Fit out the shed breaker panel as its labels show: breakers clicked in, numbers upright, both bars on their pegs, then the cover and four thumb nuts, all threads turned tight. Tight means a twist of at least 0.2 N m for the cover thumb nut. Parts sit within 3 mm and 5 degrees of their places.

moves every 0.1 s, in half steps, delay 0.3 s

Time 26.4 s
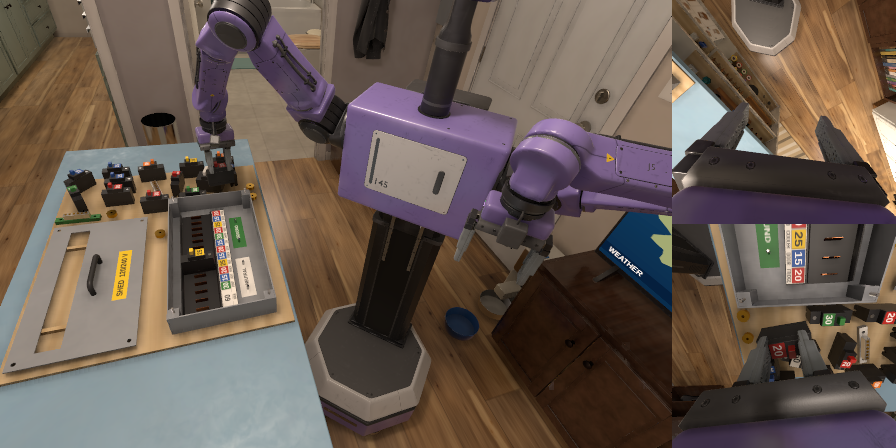C541 R429652474500600500411500455039e465540425 L577611351500600500590500456094e661567350

R509500339498508499500e593520437
R508502341498508499500e586512460
R510502342498508499500e572492491
R510500342498508499500e552476521
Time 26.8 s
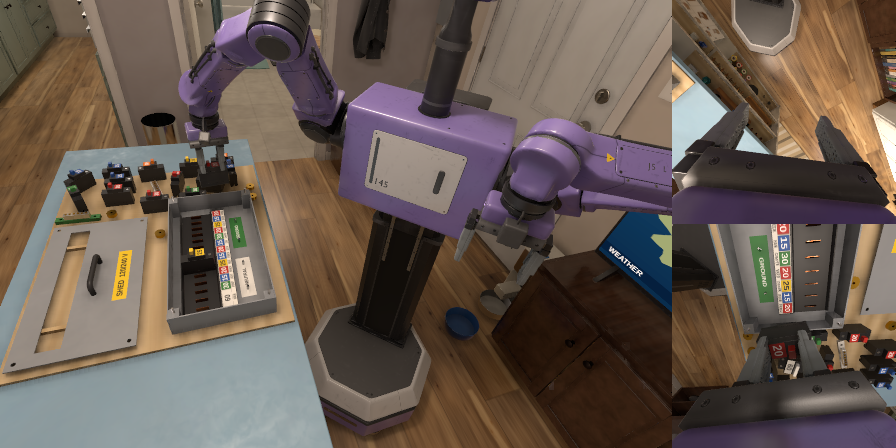C541 R430643453500600501409500458039e484540410 L577611351500600500590500456094e661567350

R509500339498508499500e531470535
R508502341498508499500e512480527
R508508343496508499500e494488519
R507522372e477496507
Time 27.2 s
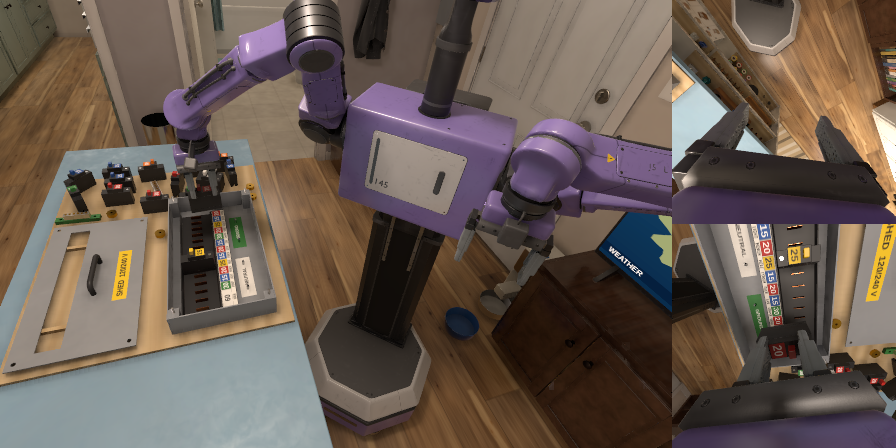C541 R432643426500600501407501463039e497540406 L578611351500600500590500456094e661567350

R506536409496504501500e469504499
R504534453e475506492
R502520480e487506494
Re494502498
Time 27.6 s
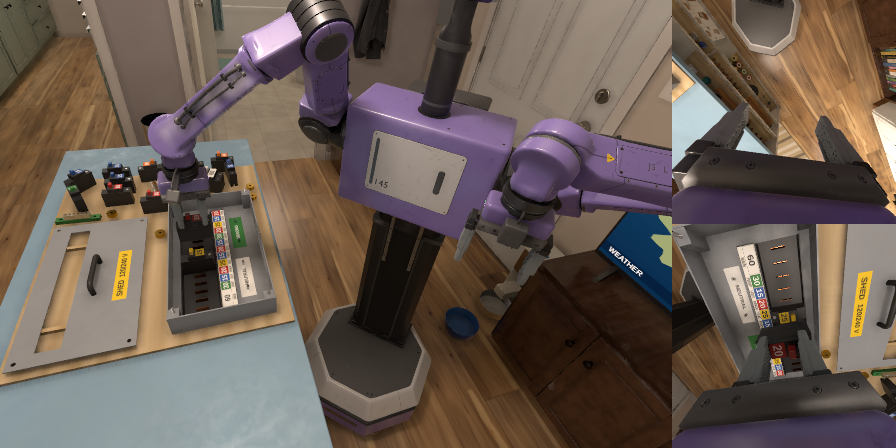C541 R433645400500600501406501467039e498538409 L577611351500600500590500456094e661567350

R503500499500500500500
hold
hold
hold
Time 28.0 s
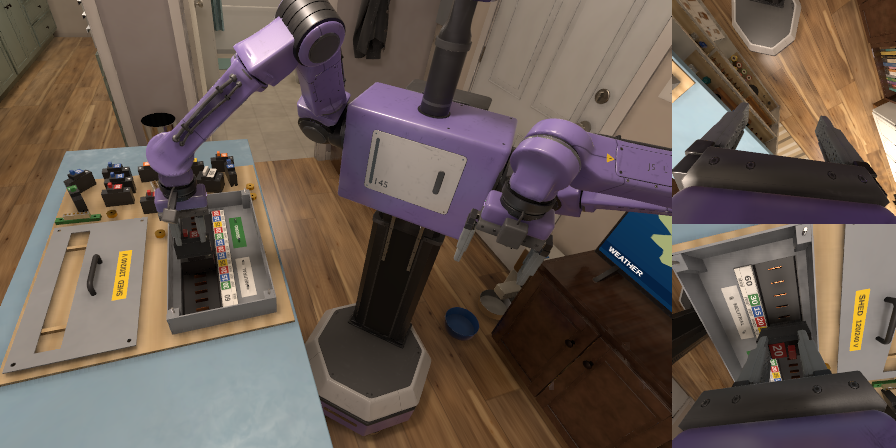C541 R433649394500600500405500468039e495539408 L577611351500600500590500456094e661567350

hold
hold
R498512499
R499528497
R499548497499500497500
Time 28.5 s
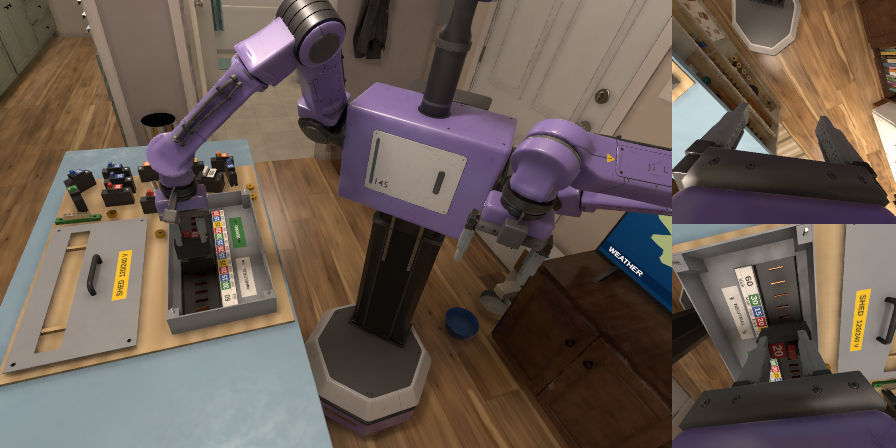C541 R434649394500600500405500468039e495539408 L577611351500600500590500456094e661567350

R498562499
R497568501
R499568502
R499556502
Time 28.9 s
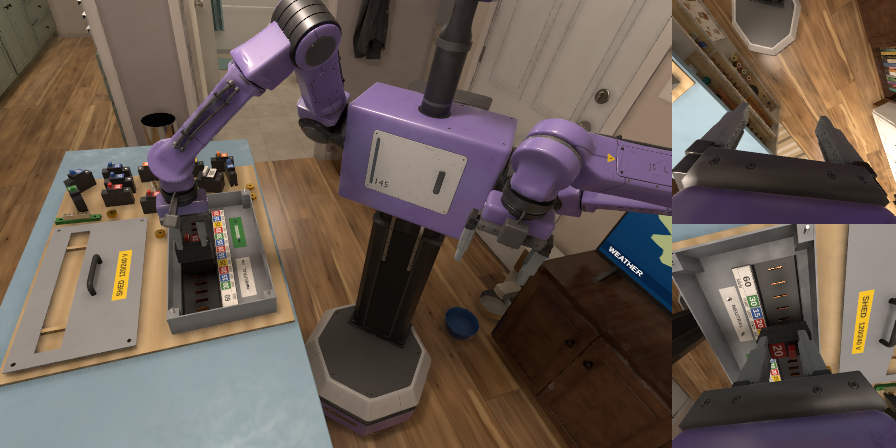C541 R434653394500600500405500468039e492540407 L578611351500600500590500456094e661567350

R501544503
R499534502
R502532501
R500528500
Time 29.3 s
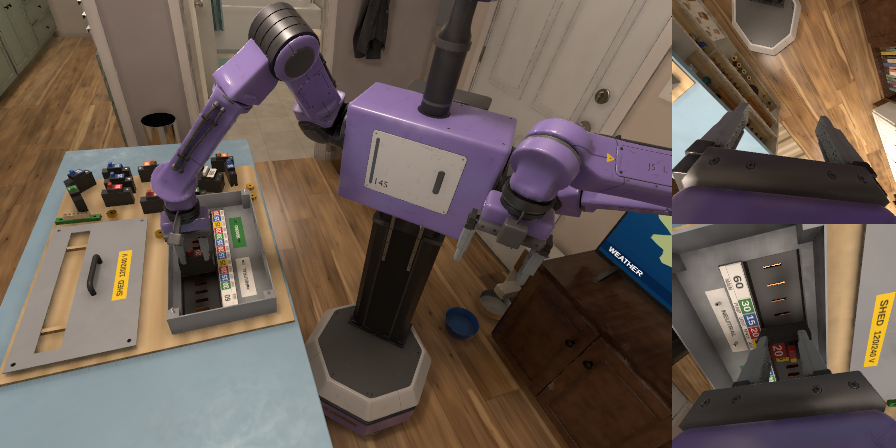C541 R433665394501600499405501468039e484545404 L577611351500600500590500456094e661567350

R500524500
R500524500500500500500
hold
hold
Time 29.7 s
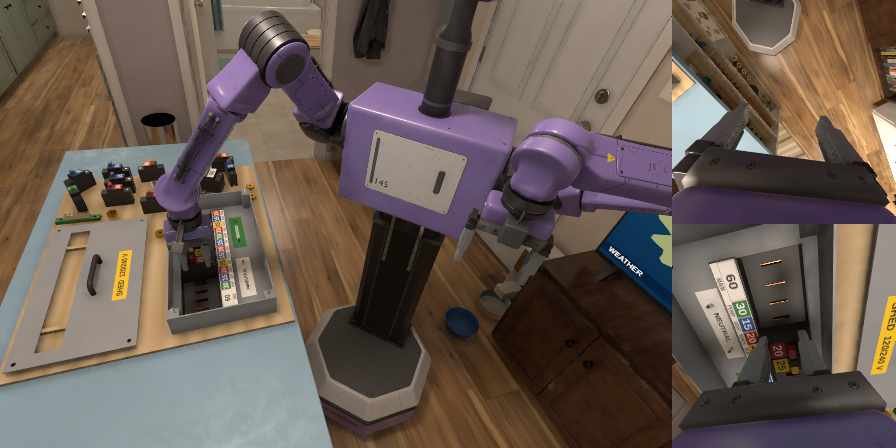C541 R433670394500600500405500468040e481547403 L578611351500600500590500456094e661567350

hold
hold
R499512502
R499504502500500500519
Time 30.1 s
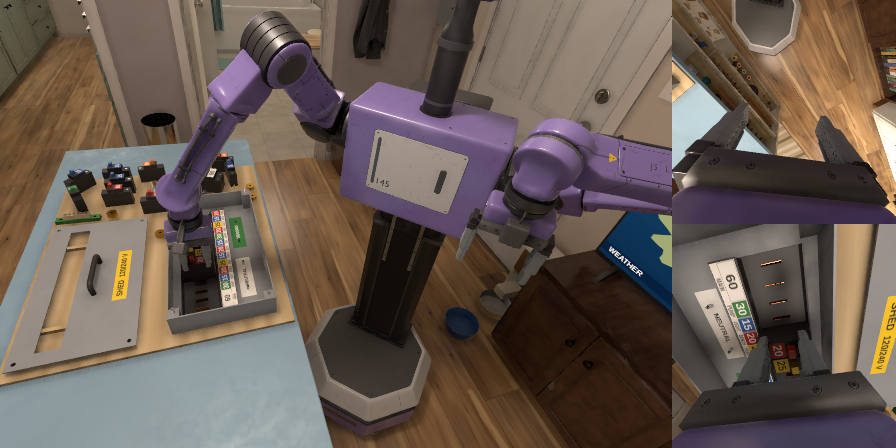C541 R433670394500600500405500468040e481547402 L578611352500600500590500456094e661567350

R500500500
R498498499
R496498499
R497490501
R500466500
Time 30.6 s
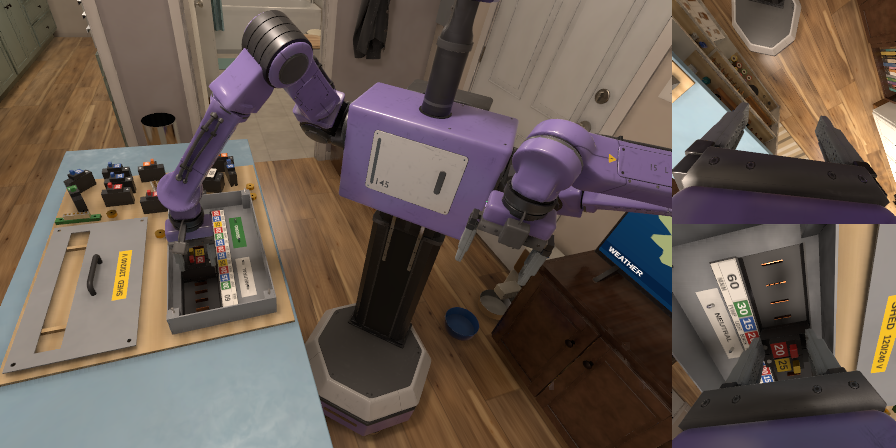C541 R434670394500600500405500468059e482547403 L578611351500600500590500456094e661567350

R502438507500502500500
R499422537500514500500
R496424578500530500500e540458540
R494448620501546498500e516464541
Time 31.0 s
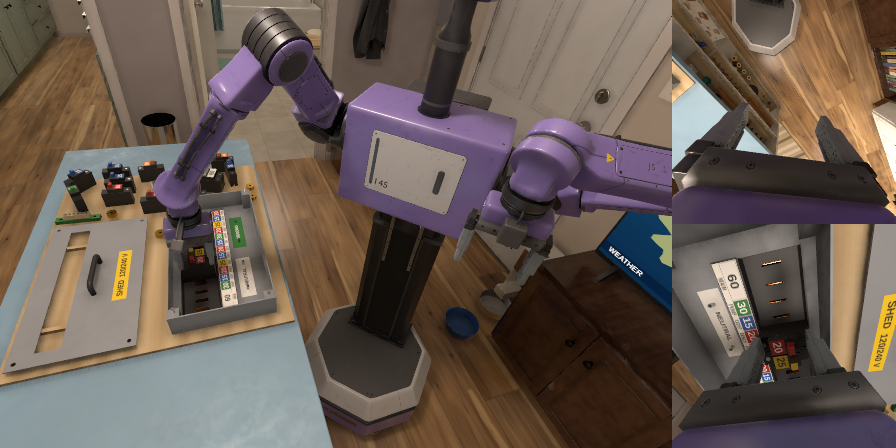C541 R433667394500600499405500468059e482546403 L577611351500600500590500456094e661567350

R492474644501554498500e494474540
R493494655501558498500
R494502659502558501500
R494504659502560501500
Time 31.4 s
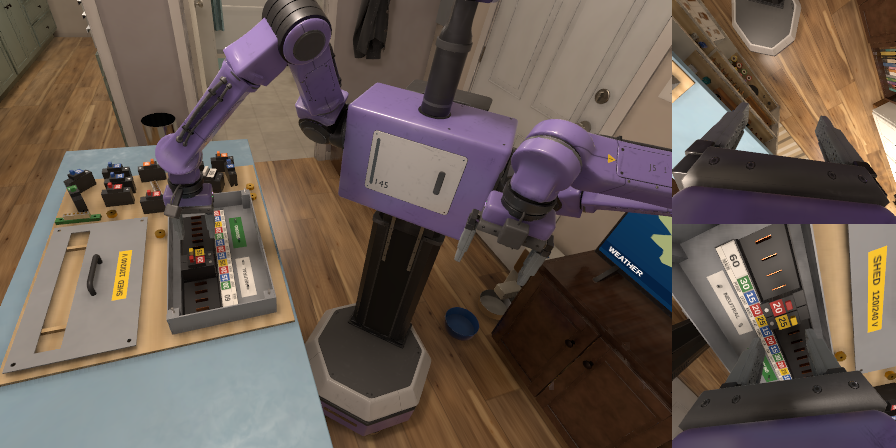C541 R433655408500600499401500486059e489539410 L578611351500600500590500456094e661567350

R494502659502560501500
R494502659503560499500
R494502659503560499500
R491502661504560499500
